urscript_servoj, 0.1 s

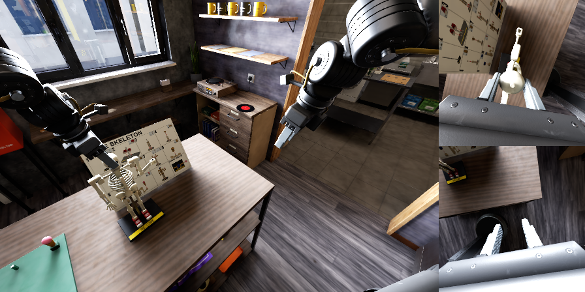R joints 144 49 -120 126 -69 24 137, 455 -298 442, 23 13 -97, 50 -87 0, 41. L joints 116 31 -110 94 -66 20 97, 593 201 361, 14 -22 -96, -85 -53 0, 47. Torso joints 863. Base. Camera 132 -23 731, 75 -20 -63, -26 -97 0
servoj([2.5093, 0.8502, -2.1006, 2.1912, -1.1969, 0.4163, 2.3851]) # right
rq_move(160) # right
servoj([2.0216, 0.5493, -1.9201, 1.6366, -1.1558, 0.3478, 1.7011]) # left
rq_move(147) # left
set_torso([0.863])
set_base([0.000, 0.000, 0.0000])

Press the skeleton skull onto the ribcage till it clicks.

servoj([2.5055, 0.8465, -2.1019, 2.1832, -1.1962, 0.4168, 2.3804]) # right
servoj([2.0034, 0.5456, -1.9254, 1.6272, -1.1482, 0.3433, 1.6943]) # left
rq_move(170) # left
